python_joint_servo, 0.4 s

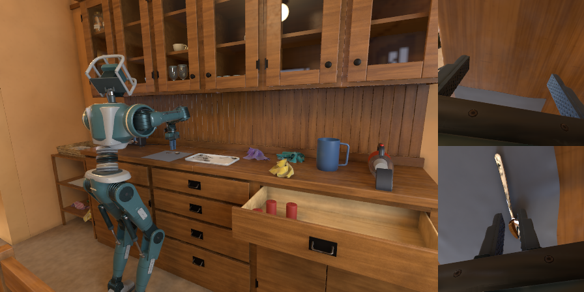R joints 94 3 -106 69 -81 77 -28, 505 28 232, 0 0 -100, 100 5 0, 20. L joints 92 65 -88 110 92 -92 -42, 426 300 304, 1 -1 -100, 100 4 1, 110. Torso joints 440. Base. Camera -770 -1289 599, 80 56 -20, 57 -82 -3
right.servo_j([1.639, 0.058, -1.851, 1.208, -1.406, 1.336, -0.495])
right.gripper.move(0.020)
left.servo_j([1.606, 1.130, -1.544, 1.923, 1.606, -1.611, -0.742])
left.gripper.move(0.110)
torso.move(0.440)
base.move(0.000, 0.000, 0.000)

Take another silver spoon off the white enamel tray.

right.servo_j([1.664, 0.153, -1.850, 1.308, -1.409, 1.339, -0.493])
